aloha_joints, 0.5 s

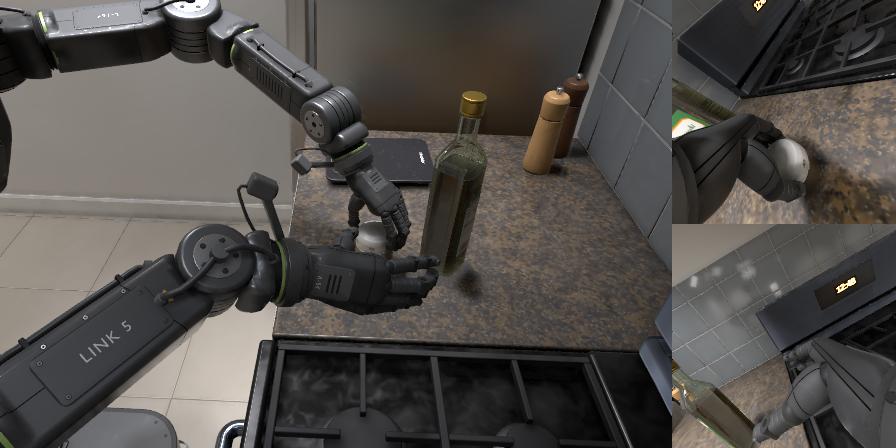R joints 78 46 -80 101 22 -39 142, 665 -96 199, 48 80 -34, 86 -52 0, 81, tips 13 -10 103, 18 88 105, 4 89 105, -10 90 103, -23 88 86. L joints 95 29 -110 71 95 -38 7, 658 105 48, 0 0 -100, -81 59 0, 55, tips 12 -8 104, 17 -74 105, 3 -76 105, -11 -73 102, -23 -70 91. Torso joints 738. Camera 612 -521 570, -1 78 -62, 100 4 2
[1.654, 0.501, -1.914, 1.246, 1.658, -0.669, 0.128, 0.68, 0.012, -0.008, 0.104, 0.017, -0.074, 0.105, 0.003, -0.076, 0.105, -0.011, -0.073, 0.102, -0.023, -0.070, 0.091, 1.365, 0.803, -1.403, 1.770, 0.377, -0.673, 2.481, 1.00, 0.013, -0.010, 0.103, 0.018, 0.088, 0.105, 0.004, 0.089, 0.105, -0.010, 0.090, 0.103, -0.023, 0.088, 0.086, 0.738]

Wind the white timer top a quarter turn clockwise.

[1.501, 0.465, -1.661, 1.012, 1.966, -0.895, -0.664, 0.48, 0.017, -0.055, 0.087, 0.017, -0.047, 0.101, 0.004, -0.060, 0.103, -0.010, -0.064, 0.101, -0.023, -0.070, 0.092, 1.365, 0.803, -1.404, 1.769, 0.379, -0.672, 2.480, 1.00, 0.013, -0.010, 0.103, 0.018, 0.089, 0.104, 0.004, 0.090, 0.105, -0.010, 0.090, 0.103, -0.023, 0.088, 0.086, 0.738]
